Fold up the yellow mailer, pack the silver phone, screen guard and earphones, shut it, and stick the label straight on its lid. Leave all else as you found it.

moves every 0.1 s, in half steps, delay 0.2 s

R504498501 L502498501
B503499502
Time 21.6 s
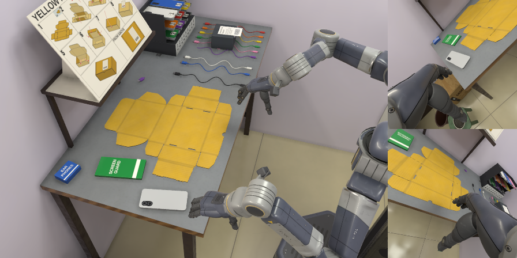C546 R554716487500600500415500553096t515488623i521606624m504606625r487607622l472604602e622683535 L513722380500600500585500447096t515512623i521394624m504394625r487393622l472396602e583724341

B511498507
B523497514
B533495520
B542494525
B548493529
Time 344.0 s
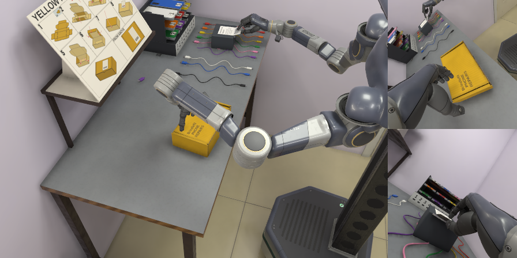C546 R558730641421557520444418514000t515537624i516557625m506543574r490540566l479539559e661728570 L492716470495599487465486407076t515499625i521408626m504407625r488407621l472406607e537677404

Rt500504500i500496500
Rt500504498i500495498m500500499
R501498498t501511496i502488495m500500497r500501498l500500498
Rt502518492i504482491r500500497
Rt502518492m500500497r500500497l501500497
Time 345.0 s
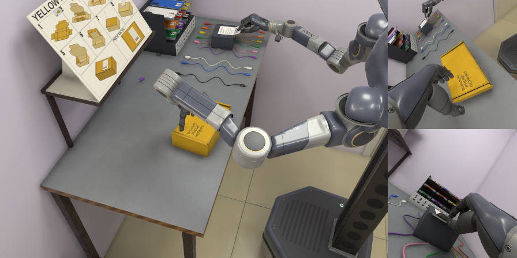C546 R558730641421557521445418514000t516542623i518552625m506544569r490540561l479539556e661728570 L492716470495599487465486407076t515499625i521408626m504407625r488407621l472406607e537677404

R529492492499500498500t501515493i502479490m500500497r500501497l500501498
R529484492
R528470491498500493500t503515494m500500497l500501498
R526458491497498489500
R523446494497498482500i504481491m500501498r499501499l500501499e544448534
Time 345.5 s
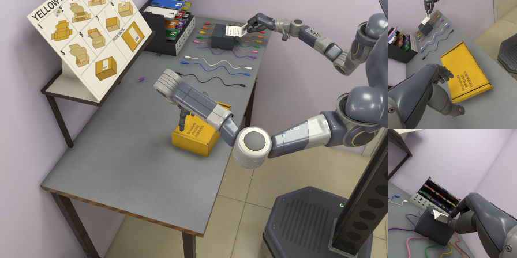C546 R566728639421558521444419515000t514543623i516552625m506544565r490541558l479540553e668729567 L492716470495599487465486407076t515499625i521408626m504407625r488407621l472406607e537677404

R516438494494500477500e547426547
R507432496492500471500e538404555
R502432494491500466500t504516493r500502499e525386557
R496438484492502471500e518390547
R491448466494502477500e514408529
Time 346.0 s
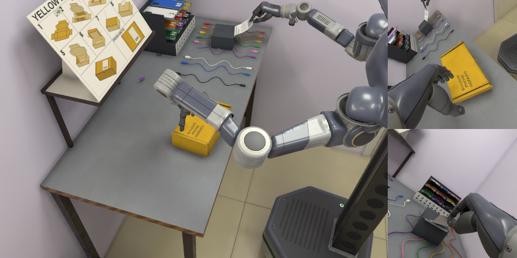C546 R571714638434573517429432518000t514543623i517552625m506545563r490542556l478541551e680713577 L492716470495599487465486407076t515499625i521408626m504407625r488407621l472406607e537677404

R482464441496504486500e514434515
R476480418497506495500e519446506
R473490407498506499500
R470490402500504500500
R468492401500504500500
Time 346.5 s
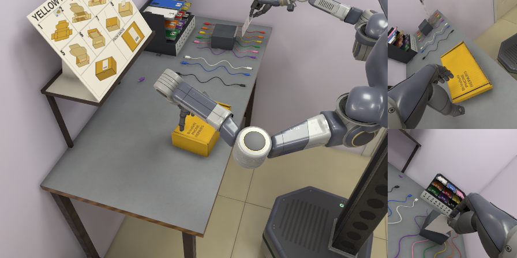C546 R568703626449585515419447523000t514543623i517552625m506545563r490543556l478541551e686690584 L492716470495599487465486407076t515499625i521408626m504407625r488407621l472406607e537677404

R468494401498506499500
R470494402498506501500
R470492404499506502500
R472492404500506500500e442532514
R472490404500506500500e433522516
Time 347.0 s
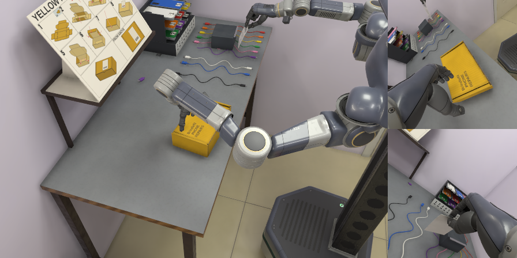C546 R559701599450585517420447527000t514543623i517552625m506545563r490543556l478541551e684683586 L492716470495599487465486407076t515499625i521408626m504407625r488407621l472406607e537677404

R470490404500506500500e422516517
R470492404500506500500e411510514
R470492404500506500500e400504508
R472492404500506500500e393494504
R472494404500506500500e385488496
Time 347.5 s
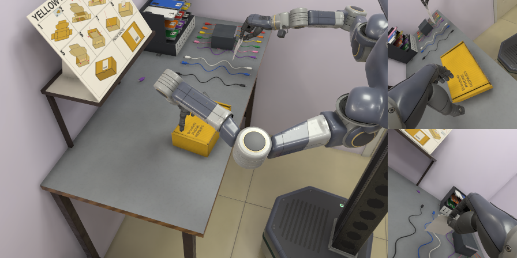C546 R550700573451585520421447532000t514543623i517552625m506545563r490543556l478541551e665689589 L492716470495599487465486407076t515499625i521408626m504407625r488407621l472406607e537677404

R470494404500506500500e379484486
R469496406501506502500e379484473
R470500408504504507500e388494463
R471506413508502515500e402506457
R470514416510502522500e412514452
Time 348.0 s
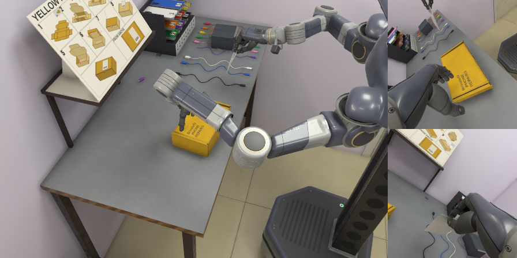C546 R542698546451584523424446536000t514543623i517552625m506545563r490543556l478541551e633686587 L492716470495599487465486407076t515499625i521408626m504407625r488407621l472406607e537677404

R470520418513500527500e418514445
R468522418513500527500e424520440
R467520420513500527500e429520436
R469520420514500529500e435518431
R477514441510498522500e457514448
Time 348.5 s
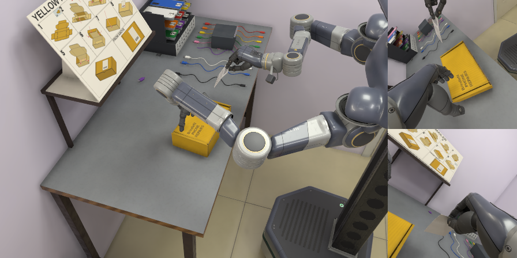C546 R532702523436570531437429531000t514543623i517552625m506545563r490543556l478541551e609690573 L492716470495599487465486407076t515499625i521408626m504407625r488407621l472406607e537677404

R493504475504498509500
hold
R503498503
hold
R493500490498502501500t505515494
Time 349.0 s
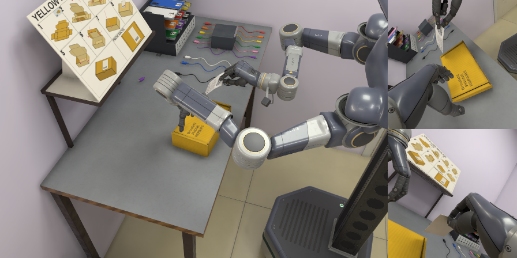C546 R526704511426557536448418525000t514543623i517552625m506545563r490543556l478541551e599693562 L492716470495599487465486407076t515499625i521408626m504407625r488407621l472406607e537677404

R477504472495506503500
R467504461493510504500
R464504458493510504500e465508440
R466504459493510504500e469504441
R466504459491508504500e474506440
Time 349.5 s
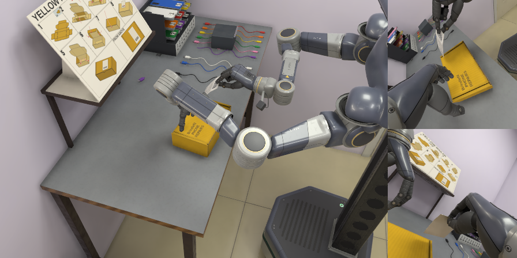C546 R521705506427557537451418530000t515543623i517552625m506545563r490543556l478541551e594695554 L492716470495599487465486407076t515499625i521408626m504407625r488407621l472406607e537677404

R468504459491508504500e476506439
R467506461491510504500
R477512470
R494524486498502501500
R507532496
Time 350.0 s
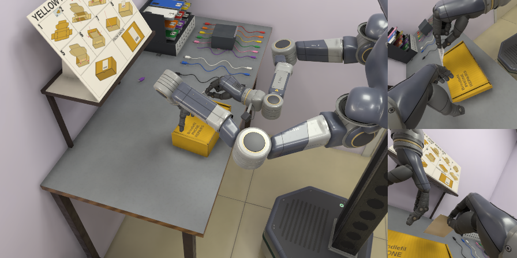C546 R511707495429558539457420541000t515543623i517552625m506545563r490543556l478541551e587696537 L492716470495599487465486407076t515499625i521408626m504407625r488407621l472406607e537677404

R515532498
R520530495
R521528492
R522528490e502512492
R521530492e502510492
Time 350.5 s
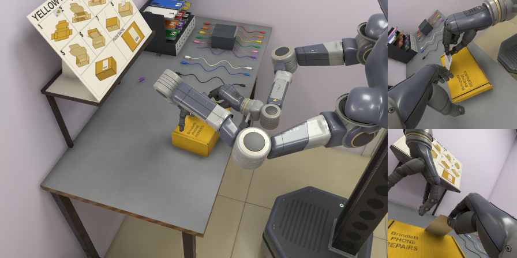C546 R512715492429558539458420542000t515543623i517552625m506545563r490543556l478541551e588701534 L492716470495599487465486407076t515499625i521408626m504407625r488407621l472406607e537677404

R519530493
R516530494
R514530496
R511528499
R506520500
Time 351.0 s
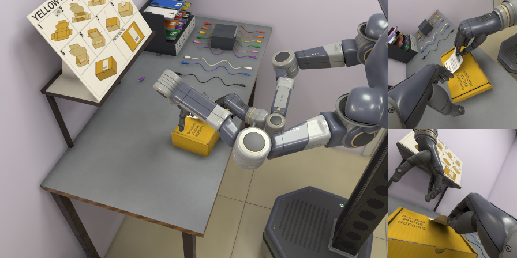C546 R517723489429558539458420542000t515543623i517552625m506545563r490543556l478541551e589705532 L492716470495599487465486407076t515499625i521408626m504407625r488407621l472406607e537677404

R504508499
hold
hold
hold
hold
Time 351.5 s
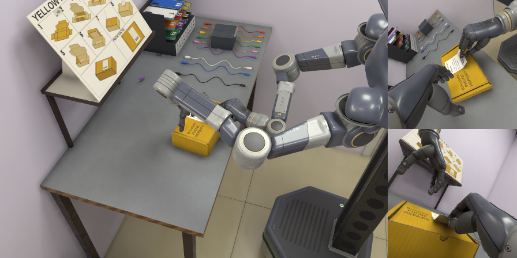C546 R518728489429558539458420542000t515543623i517552625m506545563r490543556l478541551e590708531 L492716470495599487465486407076t515499625i521408626m504407625r488407621l472406607e537677404

R503498503
hold
hold
L515508527499504502500
L528518554497508503500e494502527
L533522564495510503500
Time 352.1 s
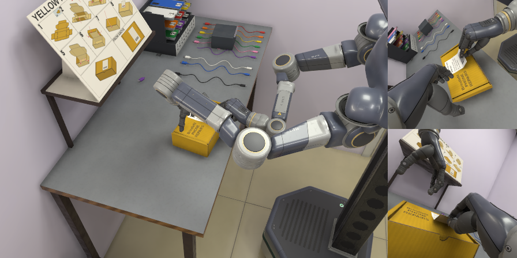C546 R518728489429558539458420542000t515543623i517552625m506545563r490543556l478541551e590708531 L492716470495599487465486408076t515499625i521408626m504407625r488407621l472406607e537677404

L531520559498510501500
L526526545498508501500
L520532531
L514534517500502500500
L508532507
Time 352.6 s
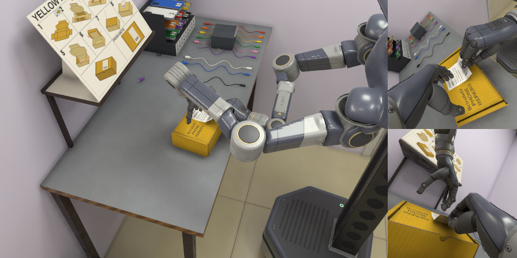C546 R518728489429558539458420542000t515543623i517552625m506545563r490543556l478541551e590708531 L499723485492598484457483411076t515499625i521408626m504407625r488407621l472406607e536679412

L504526501
L502520501e499502504
L502512501e499496502
Le499500504
hold
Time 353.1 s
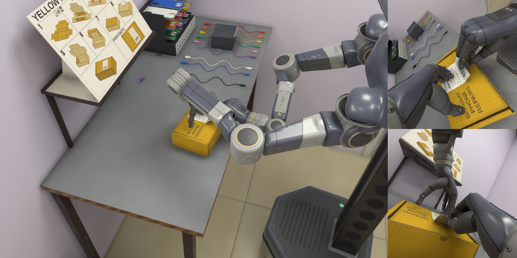C546 R518728489429558539457420542000t515542623i517552625m506545563r490543556l478541551e590708531 L500730487493599486456484411076t515499625i521409626m504407625r488407621l472406607e536683413

Li500498499
Rt503512496i503485494
R502490501t501504499i501495498 Li499497500
R499486504t500499500i499501500 Lm500500501
R499486504t500499500i498503500
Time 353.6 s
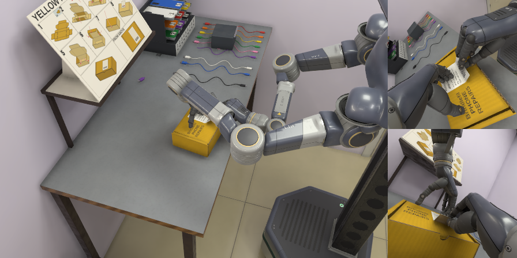C546 R518728490429558539457420542000t516542624i519551625m506545563r490543556l478541551e590708531 L500730487493599486456484411075t515499625i521409625m504408625r488407621l472406607e536683412

R501486502t500499499i499504500
R513490498t500499499i499505500
R528492489t500495498i498509500m500499505r500498504l500499502 Li499497499
R538492484t500497498m500499504r500499503l501498505e498498493
R542488485m500499508r500498507l500499504
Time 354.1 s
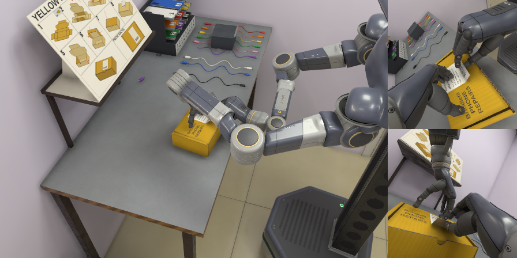C546 R518726490429558539457420542004t515531625i517556625m506545563r490543556l478541551e590707532 L501730487493599486456485411076t515499625i521408626m505408625r488407621l472406607e536683412

R540480507r500500504 Li500501500
R535474531t500504499i500502501m500501504r500500504l500500502 Lm498497502
R521478527t500506498m500500502r500500502 Li501502501
Rt498508498m500500502r500500502 Li500503501
R506496502t498510498m500500502l500500502 Lm498497501
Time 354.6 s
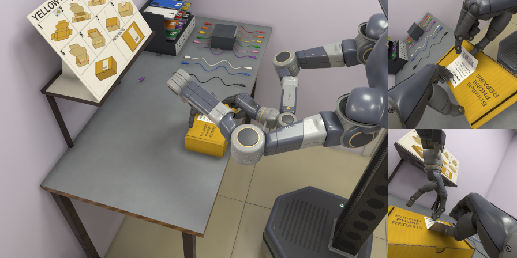C546 R527723492428558539458420542015t517523625i516563626m506544571r490542563l478540556e591707536 L501730487493599487456485412077t515499625i521405625m505409625r488407621l472406607e536683412

Rt498506499m500500502r500500502
Rt497504500r500499501
Rt497502500r500499501l501500501
Rt497500501
Rt498499501
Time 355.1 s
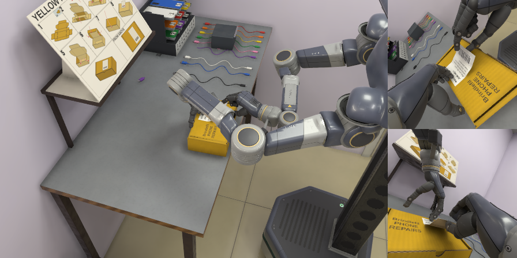C546 R528722492428558539458420542005t516533623i516564626m506543574r490541565l478540559e591707537 L501730487493599487456485411076t515499625i521408626m504408625r488407621l472406607e536683412

Rt500498501l500499501 Li500499499m498497500
Rt500498501
Rt501498500
Rt501498500
R501498502501498498500t501496500i499501499
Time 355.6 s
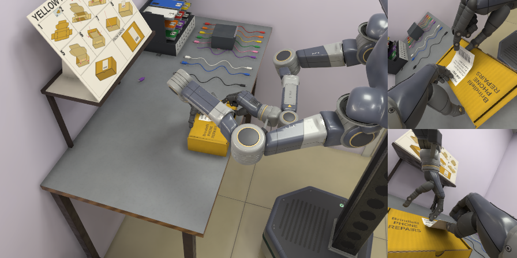C546 R528722492429558539458420542007t513532624i516564626m506543574r490540566l478539560e591707537 L501730487493599486456485412076t515499625i521408625m504408625r488407621l472406607e536683412

R503494518500486487500t502486500i500510499
R506490535497472474500t502476500i499518500e525476586 Li501500501
R509490548497466466500t501473498i500519500e538466607
R509490546497464466500t501478497e548464606 Lm499498502
R509488542497462466500t499487498e557462598
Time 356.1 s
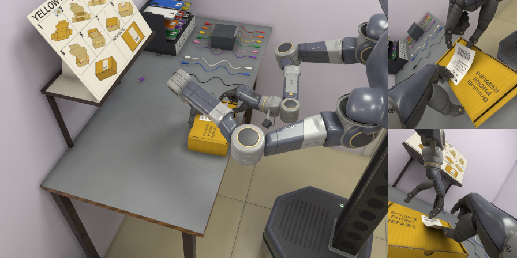C546 R528721497432568528442427536031t516514625i515576626m506543574r490540566l478539560e593704546 L501730487493599487456485412077t515499625i521407625m504407625r488407621l472406607e536683412

R509488542498464464500t499501500e562458589 Li499502500
R503494540496472463500t499509502e553458569
R496502536494480463500e537460546 Li499501500m499496501
R485510531491490458500t500506501e513464520
R477518529491502454500e490468499
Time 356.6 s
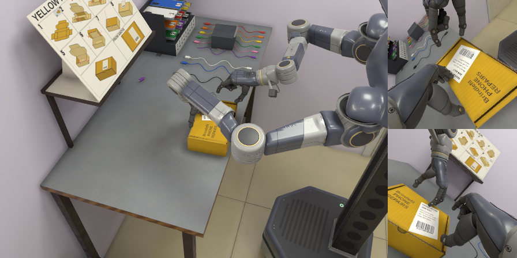C546 R530720508454588508413453515044t515505624i515584625m506543574r490540566l478539560e608693571 L501730487493599486456485411075t515499625i521408626m504408626r488407621l472406607e536683412

R476524524493508454500 Lm500496501
R477526520493508458500
R483524514494506469500
R492524506497504482500
R497526503498502491500
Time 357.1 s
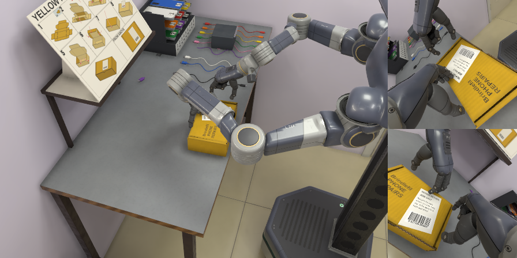C546 R526726514492600501402492519040t515508624i515585625m506543574r490540566l478539560e606686571 L501730487493599487456485411076t515499625i521408626m504408625r488407621l472406607e536683412

R499526502499502496500
R499524502499502496500e499506498
R498522501e499506498
R499524502t500501500e499506498 L501508498496500501500m500496500
Rt500503500e501510498
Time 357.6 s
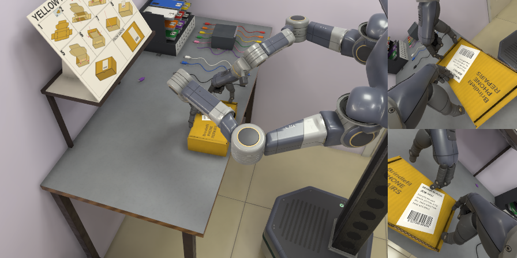C546 R525731515500600500402500521042t515507624i515585625m506543574r490540566l478539560e604687569 L501730487492599486456485411076t515499625i521408626m504408626r488407621l472406607e536683412

hold
hold
Rt500505501i500501501 L500498500t500499500i500502500m501501501r500504500l500503501
L502490501498496499500t500491500i500511500m501511501r500512500l500511502
Rt500506501 L507486506500490500500m500512500r500513500
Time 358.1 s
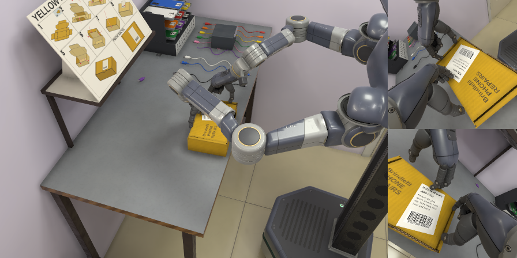C546 R524732515500600500402500521042t515506624i515584625m506543574r490540566l478539560e603687568 L501730487492599486457484411076t515499625i521408626m503407625r488407621l472406608e536683412

Ri500502500 L511488512504486499500t500491499i500511499m500511499r500512500l500512500
Rt500507500 L514494515507484498500t500492499i500505499m500506499r500505500l500504500
Rt500505500i500498500l501500499 L515500513507482498500t500491500i500505500m500505500r500505500l500504500
Rt501508500i501493500m500500498r500500498l501501498 L514502515507482498500t500496500i500504500m500505500l500502500
Rt501510500i501491500m500500497r500500497l501500497 L514502515507482498500t500496500m500504500
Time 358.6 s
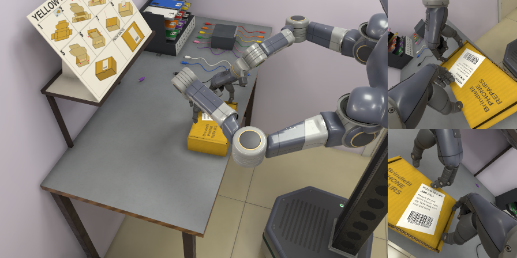C546 R525732515500600500402500521042t515507624i515584625m506543574r490540566l478539560e603687568 L503728489495599488467487407051t515487624i521422625m504420625r488422621l473421609e536683410

Rt501509500i501493500m500500497l501500497 L516500515507482498500i500501500m500501500
Rt501507500i501495500m500500497r500500497l500500497 L516500515509480498500t500493499i500503500m500502500
Rt501506500i501496500m500500497r500500497 L516502515509480498500t500498500i500500501m500501500
Rt500505500i500497500m500500497l500501498 L516502515507482498500t500494500i500503500m500503500
Ri500498500r500501499 L515502513507484498500t500503500i500499500m500499500
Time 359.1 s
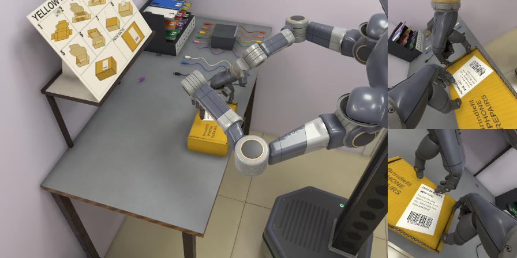C546 R524732515500600500402500521042t515506624i515583625m506543570r490540562l479539556e603687568 L508728493498600495484495401039t515479624i521426625m504425625r488425621l473423609e538686405

Rt500504500i500499500m500500501r500501501l500500501 L513502512504486499500m500499500
L508504509502490499500t500504500m500499500
Ri501500500m500500502r500500502l500500502 L505504506502494499500
Rt501503501m500500502r500500502
Rm500500502l501500502
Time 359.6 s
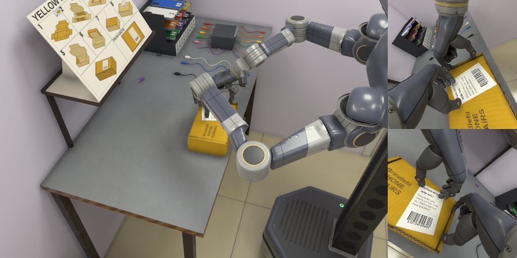C546 R524732515500600500402500521043t515506624i515583625m506543569r490541562l478540556e603687568 L511729496500600500497500400041t515481624i521426625m504425625r488425621l473423609e539689402

Rt500503501r500500502
Rm500500501
Rm500500501
Rt500504500
Ri500499500r500500499 L499500502
Rm500500499l500500499 L499502502e497492503
hold
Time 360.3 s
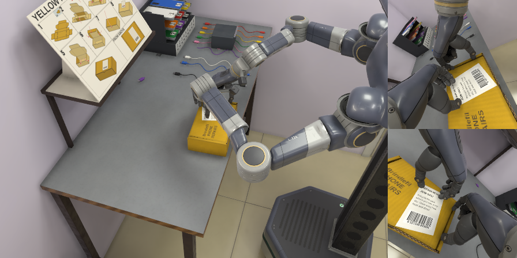C546 R524732515500600500402500521043t515506624i515583625m506543572r490541564l479540558e603687568 L511729497500600500498500400041t515481624i521425625m504425625r488425621l473423609e539689401

hold
Ri500500501
Rt500503501m500500501l500500501
Rr500500501 L501502504
L500504506502502501500
Rt501505500i501498500 L500506508504502501500
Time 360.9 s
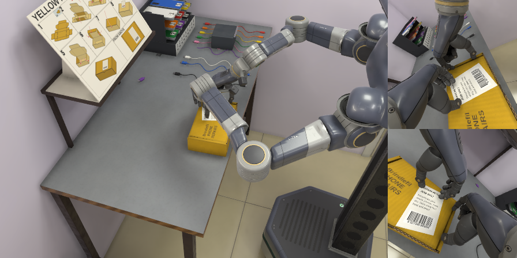C546 R524732515500600500402500521042t515506624i515583625m506543571r490541563l479539557e603687568 L511729497500600500498500400041t515481624i521425625m504425625r488425621l473423609e539688401

Rt501510500i501493500m500500498r500500498l500500498 L502508509504502501500
Rt501511500i501492500m500500497r500500497 L502508507
Ri501493500m500500497l501501498 L501506504502500501500
Rt500509500i500494500m500500497r500500497l501501498 L499506502
Rt500508500i500495500m500500497l501501498 L500506500
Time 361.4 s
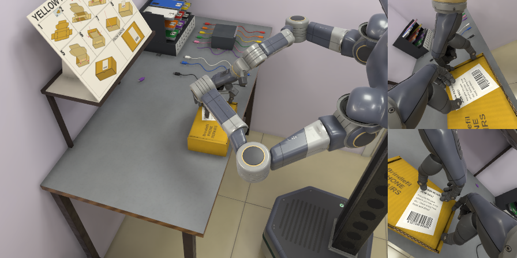C546 R524732515500600500402500521042t515506624i515583626m506543571r490541563l478539557e603687568 L511731499500600502496502400041t515481624i521425625m504425625r488425621l473423609e539690402

Ri500496500r499501498l500500498 L500506500
Rt501507500m500501499
Rt501506500i501497500
Rm500500501r500500501l500500501
Rt500505500i500498500m500500502 Lt500500501
Rt500504500i500499500m500499503r500499502l500500502
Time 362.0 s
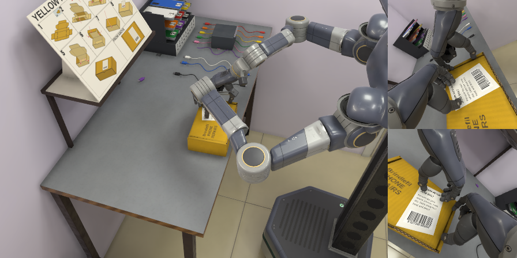C546 R524732515500600500402500521043t515506624i515583625m506544567r490541560l478540554e603687568 L511731499499600503496503400041t515481624i521425625m504425625r488425621l473423609e539691402

Rr500499502l501499502 L501506502496500499500
Rt500503501m500500502r500499502
Ri501500500m500500502r500500502l501499502 L499506502498500499500
Rr500500502
Rm500500502
Rt500504500i500498500m500500501
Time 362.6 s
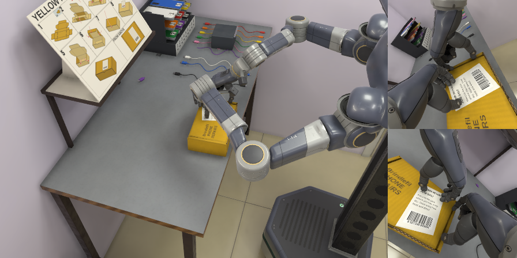C546 R524732515500600500402500521042t515506624i515583625m506543571r490540563l479539557e603687568 L511732499500600501496501400041t515481625i521425625m504425625r488425621l473423609e539690403

Rt500506500i500497500m500500499r500500499l500501499 L500506500498500499500t500500499
Rm500500498r500501498 L500506500494500500500
Rm500500497l500501498 L499506502494502500500
Rt500505500i500498500m500500499 L498506499496508501500
Rt500504500i500499500 L497506497498512499500
Rm500500501r500499501l500500501 L497506497498512499500
